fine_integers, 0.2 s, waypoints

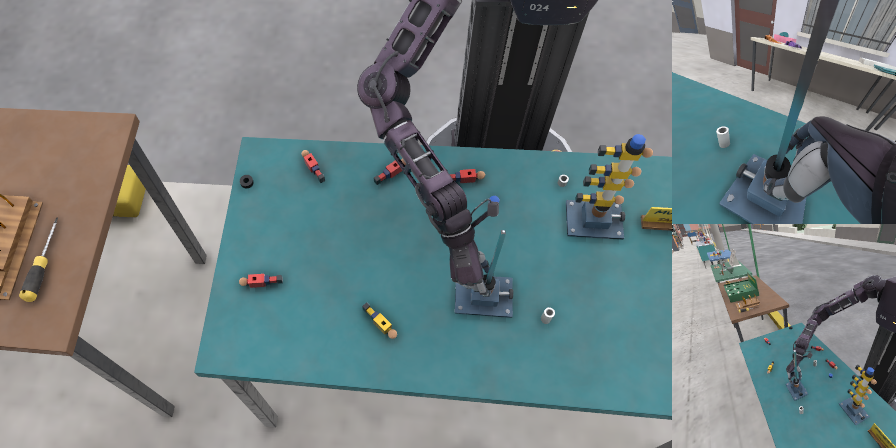R 586 -112 87, 1 47 -88, 100 -3 0, 23, tips 13 14 104, 13 64 105, 5 36 58, -8 35 51, -18 33 46. Base. Camera 1122 -274 1394, -45 -11 -89, -7 99 -8
58616,-11160,8748,-19775,-19264,-4940,2304,1285,1438,10450,1302,6358,10548,527,3647,5783,-832,3491,5099,-1822,3312,4645,0,0,0

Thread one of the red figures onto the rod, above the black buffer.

58562,-11178,8713,-19804,-19206,-4938,2698,1289,1217,10447,1305,6598,10550,527,3647,6028,-832,3441,5344,-1821,3312,4743,26,-23,0
